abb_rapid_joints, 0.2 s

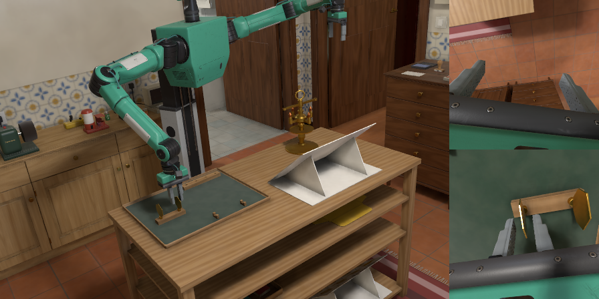R joints 77 87 -116 89 -89 50 22, 396 -662 72, 1 1 -100, -36 -93 -1, 26. L joints 107 57 -91 85 -82 104 -101, 624 417 484, 0 0 -100, -77 64 1, 110. Torso joints 752. Base. Camera 1444 -1738 902, -54 74 -40, 83 55 -10
T_ROB_R: MoveAbsJ [76.8,87.3,-116.0,88.6,-89.3,50.2,22.2], vmax, fine, tool0;
T_ROB_R: g_MoveTo 25.7;
T_ROB_L: MoveAbsJ [106.8,56.6,-90.7,84.5,-82.0,104.3,-101.1], vmax, fine, tool0;
T_ROB_L: g_MoveTo 110.0;
Set_torso [752.3];
Set_base [0.0,0.0,0.0];

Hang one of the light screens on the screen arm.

T_ROB_R: MoveAbsJ [75.9,86.6,-116.4,87.9,-89.0,48.8,22.2], vmax, fine, tool0;
T_ROB_L: MoveAbsJ [106.8,56.7,-90.6,84.6,-82.0,104.3,-101.1], vmax, fine, tool0;
Set_base [0.0,0.1,0.0];
